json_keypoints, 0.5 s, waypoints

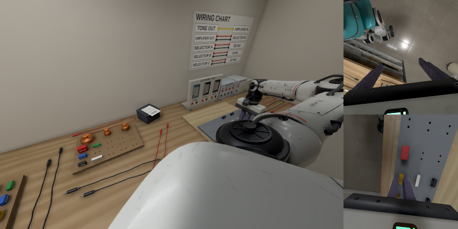R -38 -743 896, 0 0 -100, 82 -57 0, 14. L 270 330 1143, 0 0 -100, 0 100 0, 128. Base. Head -64 35. Camera 108 -79 1356, 36 -74 -57, -90 -44 0
{"right": {"points": [-38.3, -743.4, 1016.3, -51.7, -733.5, 896.3, -24.1, -752.8, 896.4]}, "left": {"points": [269.9, 330.5, 1262.5, 269.9, 404.5, 1142.5, 270.0, 256.5, 1142.5]}, "base": [0.0, 0.0, 0.000], "head": [-1.121, 0.607]}

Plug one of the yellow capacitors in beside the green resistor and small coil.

{"right": {"points": [-19.5, -731.0, 1065.5, -27.3, -725.0, 945.5, -10.9, -736.5, 945.5]}, "head": [-1.119, 0.607]}
